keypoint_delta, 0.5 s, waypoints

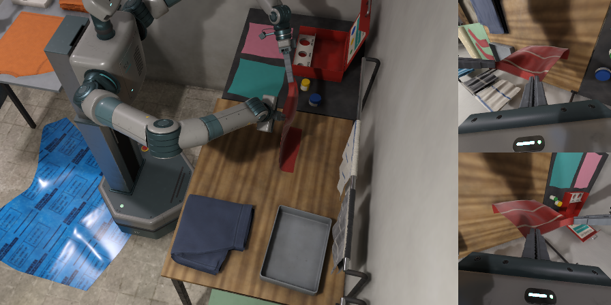R 173 1309 1009, 44 76 47, 20 -60 78, 2. L 225 1307 1204, 19 76 -62, 15 60 78, 2. Base. Camera 2436, -2 84 54, 100 2 0

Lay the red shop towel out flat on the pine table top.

R359629529475507508480500514 L360630534474501497478507504 B500500500
